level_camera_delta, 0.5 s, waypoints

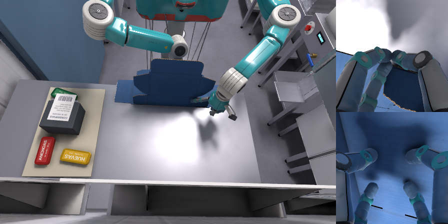R 81 727 475, -1 95 -32, 71 23 66, 49, tips 0 -32 124, 30 0 122, 0 31 122, -36 0 125. L 250 704 370, -3 100 1, -37 0 -93, 4, tips 0 8 123, 9 0 124, 0 -9 124, -94 0 110. Base. Camera 1649, 7 89 45, 100 -8 0

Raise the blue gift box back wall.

R499498505442500500499t500501500i501500503m500501503r505500498 L501508527500501499499t500501500i499500500m500501500r494500494 B500500500
